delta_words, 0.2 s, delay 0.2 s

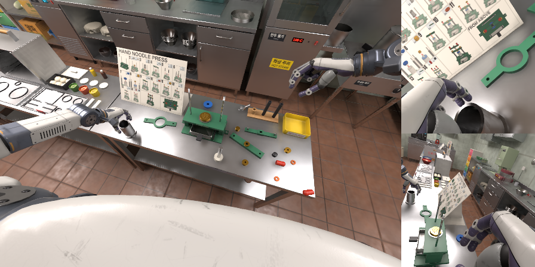R 327 357 401, -43 90 -8, -66 -26 70, 26, tips 15 26 124, 24 67 125, 7 67 125, -10 40 66, -21 39 60. L -393 644 457, -1 100 0, -29 0 -96, 72, tips 15 -3 125, 24 -90 126, 6 -90 126, -10 -40 66, -22 -39 60. Base. Head 9 58. Camera 1501, 0 85 53, 100 0 0

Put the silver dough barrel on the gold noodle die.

R right 0 open 1t500500500i500500500m500500500r500500500l500500500 L down 1 close 20t500489500i500511500m500512500r500500500l500500500 B500500500 E500500
